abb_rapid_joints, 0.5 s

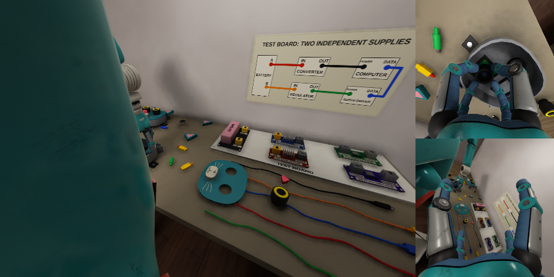R joints 36 57 -3 139 117 -53 82, 288 -111 453, 1 98 -18, 99 -4 -11, 126, tips 0 -73 123, 72 0 123, 0 72 123, -72 0 123. L joints -16 116 -50 131 -121 25 -98, 133 512 40, 0 0 -100, -82 -57 0, 36, tips 0 24 124, 23 0 122, 0 -25 122, -24 0 122. Torso joints 543. Base. Head 59 31. Camera 122 77 310, 44 73 -52, 86 -52 0
T_ROB_R: MoveAbsJ [36.3,56.6,-3.4,138.9,117.2,-52.7,82.4], vmax, fine, tool0;
T_ROB_R: g_MoveTo 126.1;
T_ROB_R: Set_thumb [0.0,-72.6,123.2];
T_ROB_R: Set_index [72.4,0.0,123.3];
T_ROB_R: Set_middle [0.0,72.4,123.3];
T_ROB_R: Set_ring [-72.4,0.0,123.3];
T_ROB_L: MoveAbsJ [-15.6,115.6,-49.7,131.0,-121.2,24.9,-98.5], vmax, fine, tool0;
T_ROB_L: g_MoveTo 35.5;
T_ROB_L: Set_thumb [0.0,23.8,123.5];
T_ROB_L: Set_index [23.3,0.0,121.8];
T_ROB_L: Set_middle [0.0,-25.1,122.4];
T_ROB_L: Set_ring [-24.3,0.0,122.2];
Set_torso [543.2];
Set_base [0.0,0.0,0.0];
Set_head [58.8,31.3];

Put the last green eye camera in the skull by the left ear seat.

T_ROB_R: MoveAbsJ [36.5,56.6,-3.5,138.9,117.2,-52.7,82.5], vmax, fine, tool0;
T_ROB_L: MoveAbsJ [-14.5,125.0,-51.9,134.1,-113.6,18.8,-101.5], vmax, fine, tool0;
T_ROB_L: g_MoveTo 37.4;
T_ROB_L: Set_thumb [0.0,25.8,123.5];
T_ROB_L: Set_index [26.9,0.0,123.5];
T_ROB_L: Set_middle [0.0,-25.1,123.4];
T_ROB_L: Set_ring [-25.3,0.0,123.2];
